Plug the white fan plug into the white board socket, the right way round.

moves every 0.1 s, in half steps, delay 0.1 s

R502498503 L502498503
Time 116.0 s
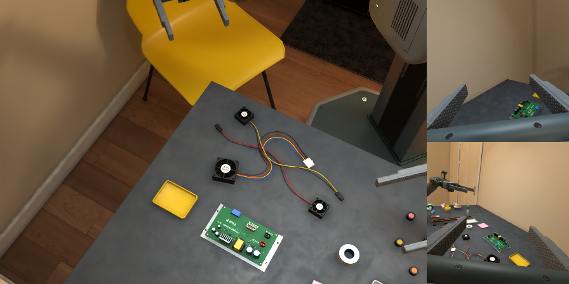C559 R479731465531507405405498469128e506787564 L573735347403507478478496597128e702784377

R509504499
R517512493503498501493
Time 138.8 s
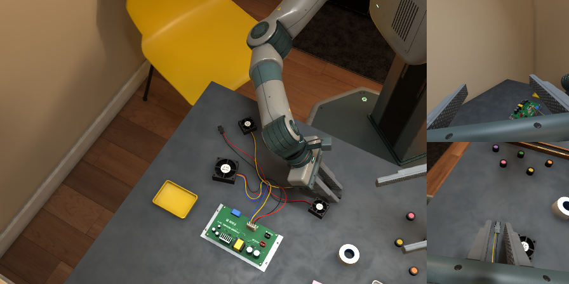C559 R565809391558579479465500406023e525770489 L573735347403507478478496597128e702784376

hold
R502498503498500501497
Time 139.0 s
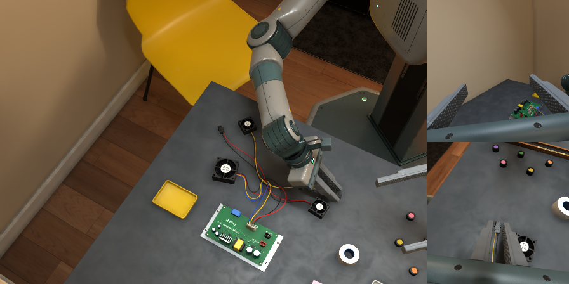C559 R565809391558579479465501406020e525770489 L573735347403507478478496597128e702784376

R499498503
R499498503500500500497
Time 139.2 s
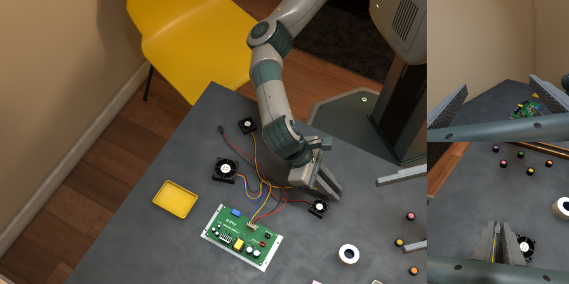C559 R565809391558579479465500406017e524770489 L573735347403507478478496597128e702784376

hold
R501498502500500500497
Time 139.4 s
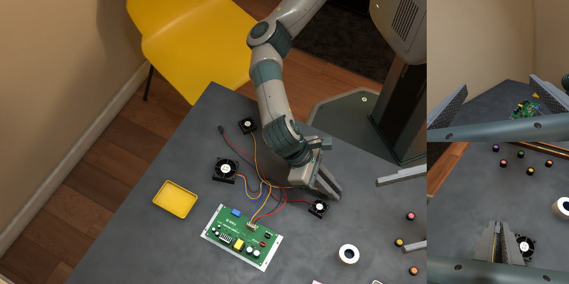C559 R565809391558579479465500406014e524770489 L573735347403507478478496597128e702784376

hold
R501498502500500500497
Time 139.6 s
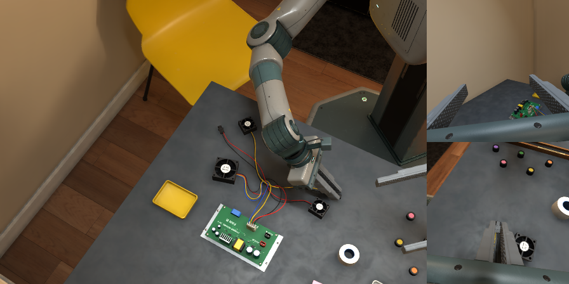C559 R565809391558579479465500406011e524770489 L573735347403507478478496597128e702784376

hold
hold
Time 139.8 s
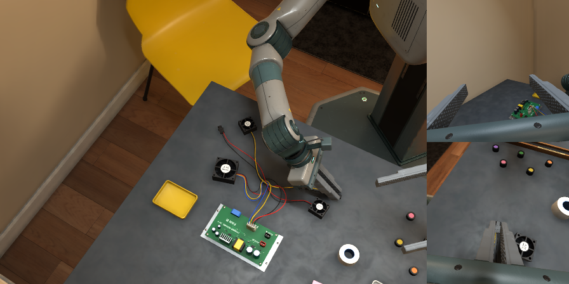C559 R565809391558579479465500406010e524770489 L573735347403507478478496597128e702784376

hold
R502496503498502501500
R501494504498506501500
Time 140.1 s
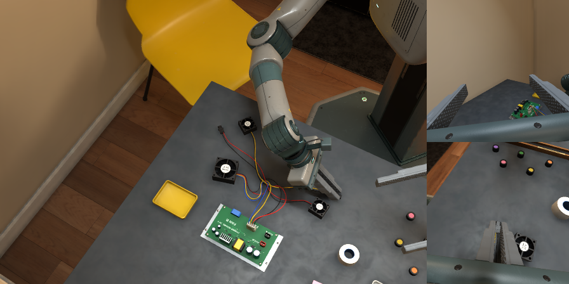C559 R565809391558579479465500406010e524770489 L573735347403507478478496597128e702784376

R499492506500516500500
R497492507500526500500
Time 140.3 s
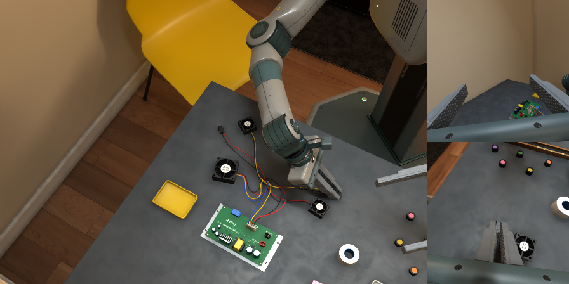C559 R565808391557579477463500407010e524770491 L573735347403507478478496597128e702784376

R496494508500536500500
R494496509500544500500
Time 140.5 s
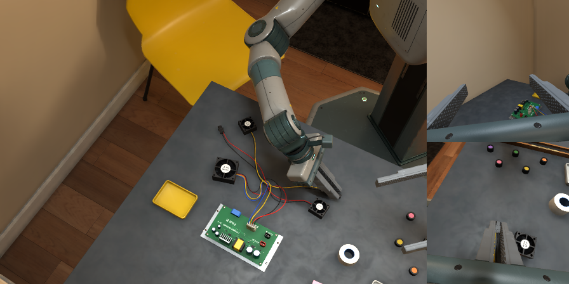C559 R565808391555579472454500411010e522772494 L573735347403507479478496597128e702784376

R492496510499548498500
R492496510499550498500
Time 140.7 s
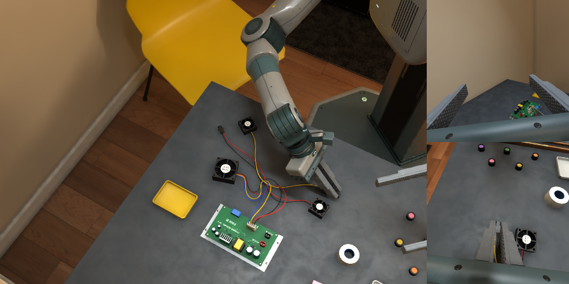C559 R564808392551579465443500418010e519774498 L573735347403507479478496598128e702784376

R491496511499552498500
R492496510500550500500
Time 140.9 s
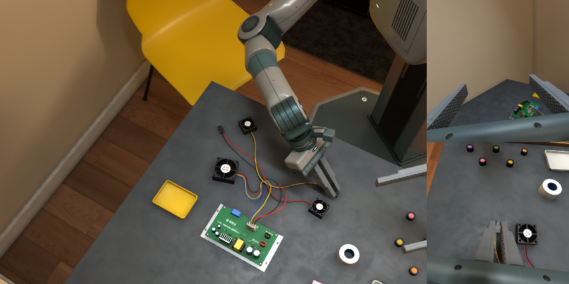C559 R563808393545579458432500427010e518776502 L573735347403507479478496598128e702784376

R492500510500546500500
R492502510499540498500
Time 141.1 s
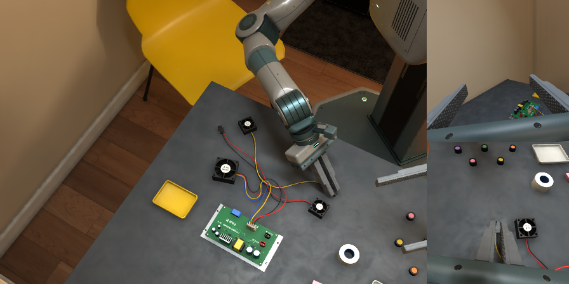C559 R562808393539579453423500436010e516778505 L573735347403507479478496598128e702784376

R496504508499530498500
R497504507
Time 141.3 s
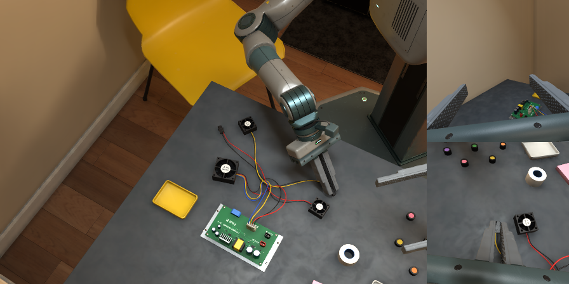C559 R562808394535579449417500444010e516779507 L573735347403507478478496597128e702784376

R501502504500510500500
hold
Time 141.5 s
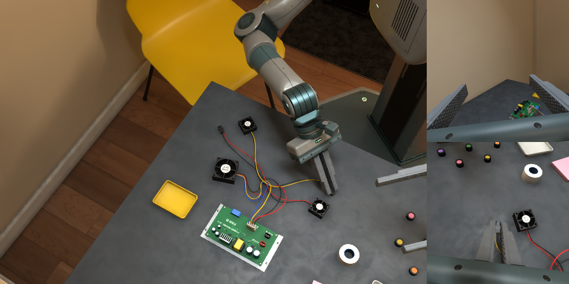C559 R562809394533579448415500447010e516780507 L573735347403507478478496597128e702784376

hold
R499498503
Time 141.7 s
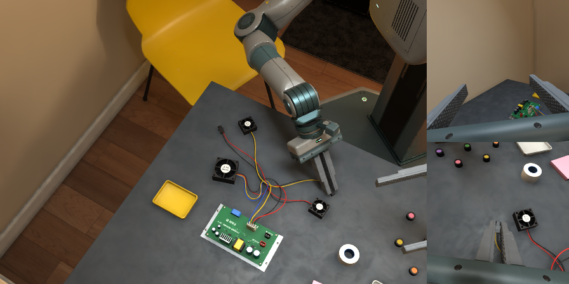C559 R562809394532579447415500448010e516780507 L573735347403507478478496597128e702784376

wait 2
R501498502500500500515
hold
